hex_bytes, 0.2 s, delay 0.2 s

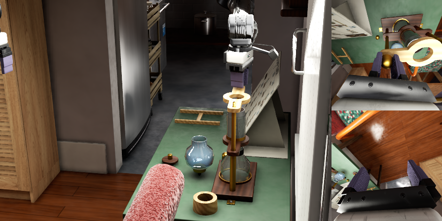R -531 466 1598, 0 100 0, -90 0 45, 94. L 212 541 1618, 0 100 1, -47 1 -88, 24. Base. Camera 845, -1 36 93, 100 3 0

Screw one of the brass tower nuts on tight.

8008008008008008000007FE80080080E823D38DCA800800800
